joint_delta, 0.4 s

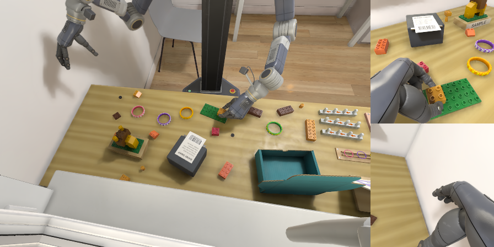R joints 81 45 -41 103 25 -93 22, 409 -546 1029, 10 0 -99, 68 -73 7, 96, tips 15 -12 123, 21 106 124, 4 106 125, -13 107 122, -28 104 102. L joints 40 25 -62 74 63 -54 -9, 493 28 799, -24 -54 -81, -91 41 0, 16, tips 15 -25 124, 16 -67 125, 7 -45 63, -10 -43 56, -22 -41 51. Torso joints 616. Base. Camera 967 -60 1521, -49 -9 -87, -7 100 -7

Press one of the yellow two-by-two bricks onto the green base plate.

L507496484486511527486485t501488497i501511497m500501500r500501500l501500500
